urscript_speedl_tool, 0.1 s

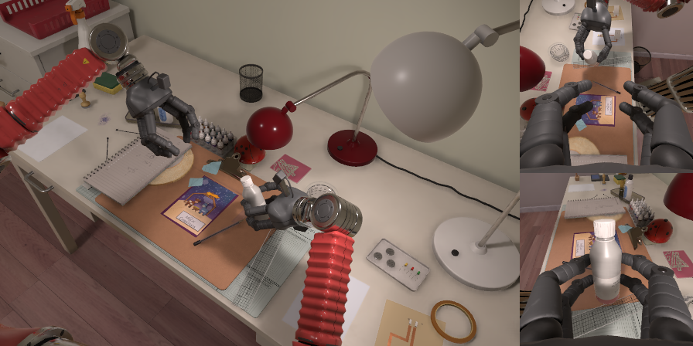R 3 716 586, -61 54 57, 67 -2 74, 35, tips 18 -25 146, 18 25 146, -18 25 146, -18 -26 146. L -160 581 638, 54 75 -38, -56 -2 -83, 45, tips 18 32 146, 18 -29 146, -18 -29 146, -18 29 146. Camera 838, 1 72 69, 100 -2 0

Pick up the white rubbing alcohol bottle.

speedl(in_tool([0.065, -0.099, 0.097, 0.12, -0.34, -0.04]), a=5) # right
rq_move(215) # right
set_thumb([0.000, 0.000, 0.000]) # right
set_index([0.000, 0.000, 0.000]) # right
set_middle([0.000, 0.000, 0.000]) # right
set_ring([0.000, 0.000, 0.000]) # right
speedl(in_tool([-0.045, -0.034, 0.170, -0.05, -0.23, 0.00]), a=5) # left
rq_move(169) # left
set_thumb([0.000, -0.033, 0.006]) # left
set_index([0.000, 0.026, 0.004]) # left
set_middle([0.000, 0.026, 0.004]) # left
set_ring([0.000, -0.026, 0.004]) # left
